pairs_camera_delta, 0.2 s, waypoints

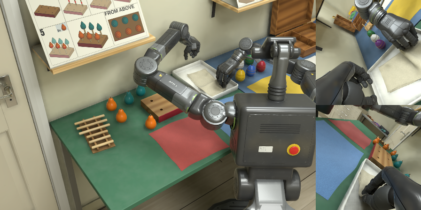R 336 -102 1820, -16 83 53, -80 20 -56, 0, tips 14 40 125, 21 49 125, 6 49 126, -12 47 122, -27 49 109. L 161 -247 1819, -14 63 77, -82 36 -45, 25, tips 15 -27 125, 21 -67 126, 4 -66 125, -12 -67 121, -28 -69 109. Base. Camera 1083, 0 -78 -62

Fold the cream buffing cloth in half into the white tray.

R: position x=+2 y=+2 z=+2 rotation rx=-0.5 ry=-0.2 rz=+0.1 thumb thumb_x=+6 thumb_y=+40 thumb_z=-23 index index_x=-3 index_y=-21 index_z=-12 middle middle_x=-1 middle_y=-12 middle_z=-7 ring ring_x=+0 ring_y=+1 ring_z=+0 little little_x=+0 little_y=+0 little_z=+0 | L: position x=+0 y=+0 z=+0 grip=+1 thumb thumb_x=+0 thumb_y=+0 thumb_z=+0 index index_x=+0 index_y=+0 index_z=+0 middle middle_x=+0 middle_y=+0 middle_z=+0 ring ring_x=+0 ring_y=+0 ring_z=+0 little little_x=+0 little_y=+0 little_z=+0 | base forward=+0 left=+0 turn_left=+0.0
